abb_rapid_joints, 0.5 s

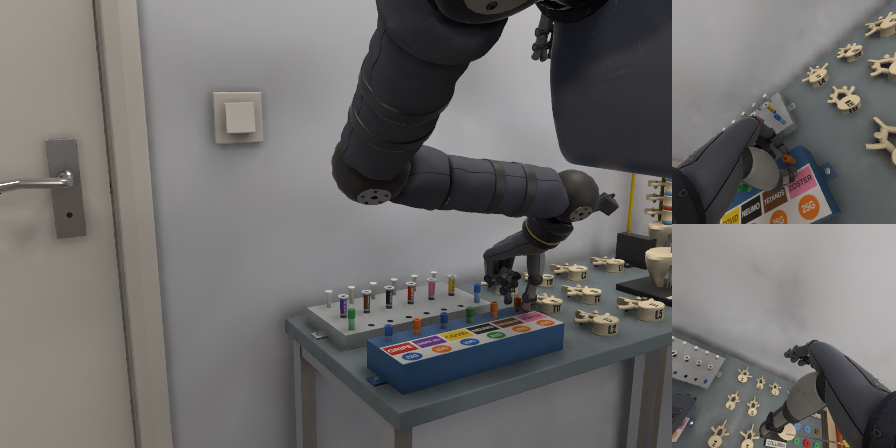R joints 91 50 -63 114 69 -97 57, 529 -206 438, 0 0 -100, 100 0 0, 96, tips 15 -12 123, 21 106 124, 4 106 125, -13 107 122, -28 104 102. L joints 54 1 -97 86 16 -89 104, 460 -94 37, 4 -1 -100, -99 -17 -3, 11, tips 15 -28 125, 15 -65 125, 7 -43 73, -10 -41 65, -22 -40 59. Torso joints 750. Camera -328 466 367, 93 -30 -21, -31 -95 -2
T_ROB_R: MoveAbsJ [91.4,50.5,-63.4,113.5,69.1,-96.5,56.7], vmax, fine, tool0;
T_ROB_R: g_MoveTo 96.0;
T_ROB_R: Set_thumb [14.9,-12.0,123.1];
T_ROB_R: Set_index [21.1,105.6,124.2];
T_ROB_R: Set_middle [3.9,106.3,125.3];
T_ROB_R: Set_ring [-12.6,106.7,121.6];
T_ROB_R: Set_little [-28.1,104.4,102.2];
T_ROB_L: MoveAbsJ [53.8,0.8,-97.5,86.0,15.6,-88.9,104.0], vmax, fine, tool0;
T_ROB_L: g_MoveTo 10.8;
T_ROB_L: Set_thumb [15.2,-28.4,124.6];
T_ROB_L: Set_index [15.4,-65.3,125.1];
T_ROB_L: Set_middle [6.6,-43.0,73.5];
T_ROB_L: Set_ring [-10.2,-41.0,64.9];
T_ROB_L: Set_little [-21.9,-39.7,58.7];
Set_torso [750.0];

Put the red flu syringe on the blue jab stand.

T_ROB_L: MoveAbsJ [55.4,0.9,-97.6,87.7,17.1,-90.1,104.3], vmax, fine, tool0;
T_ROB_L: g_MoveTo 16.3;
T_ROB_L: Set_thumb [14.9,-24.7,124.6];
T_ROB_L: Set_index [15.4,-68.5,125.2];
T_ROB_L: Set_middle [6.6,-43.9,74.2];
T_ROB_L: Set_ring [-10.2,-40.0,65.9];
T_ROB_L: Set_little [-20.9,-38.7,59.9];
